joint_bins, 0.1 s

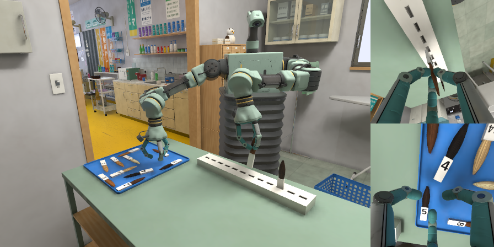R joints 17 66 -15 105 107 -116 -146, 405 -480 55, 7 2 -100, -91 -42 -8, 44, tips 0 -30 132, 26 15 132, -25 15 133. L joints 86 -10 -87 68 117 -125 81, 524 -105 158, 17 18 -97, -77 64 -2, 7, tips 0 11 147, 9 -6 146, -11 -6 146. Torso joints 435. Base. Camera 1304 -315 487, -96 -4 -29, -3 100 -3

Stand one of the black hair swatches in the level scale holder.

127 125 128 122 125 129 121 78 128 128 128 128 128 128 128 128 128 126 126 126 126 125 128 126 0 128 128 128 128 128 128 128 128 128 128 128 128 128
